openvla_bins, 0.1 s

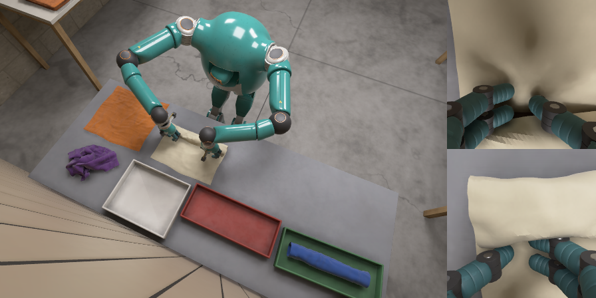R -272 -67 1225, 2 33 94, 91 38 -15, 13, tips 0 -16 146, 12 15 147, -12 14 146. L -62 20 1192, 2 32 95, -91 -39 15, 13, tips 0 16 145, 12 -15 147, -12 -15 146. Base. Camera 1116, 2 -42 -91

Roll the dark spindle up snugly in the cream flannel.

129 127 128 128 128 128 27 128 128 128 128 128 128 128 128 128 128 127 129 128 128 128 27 128 128 128 128 128 128 128 128 128 128 128 128
